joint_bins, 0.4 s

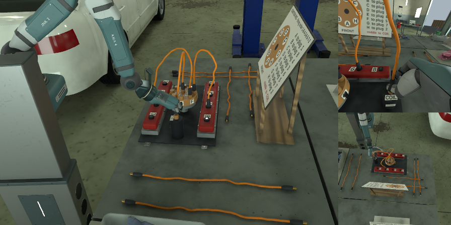R joints 85 45 126 -36 50, 144 -515 992, 48 -25 -84, -53 -84 -5, 2, tips 17 34 123, 17 58 125, 6 45 63. Torso joints 810. Base. Camera -894 -568 1660, 84 7 -55, 3 -100 -7

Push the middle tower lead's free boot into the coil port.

128 131 128 125 128 0 127 126 130 128 129 129 128 128 128 128 128 128 128
